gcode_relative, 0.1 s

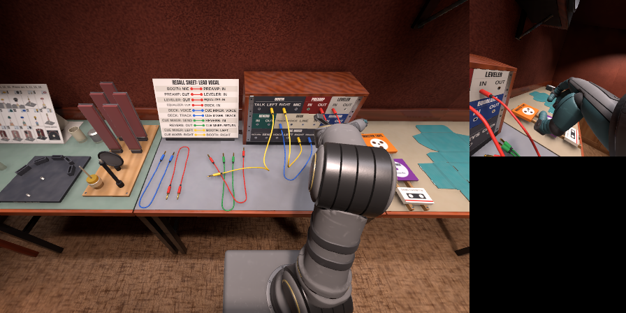R 533 -261 272, 60 -36 -72, 5 -88 48, 13, tips 14 21 90, 14 58 91, 5 37 62. Base. Head 0 49. Camera 18 158 709, 66 0 -75, 0 -100 0

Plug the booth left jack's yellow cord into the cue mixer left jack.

G91 G1 X-2.3 Y20.5 Z-8.1 A0.9 B0.7 C3.0 S13.4
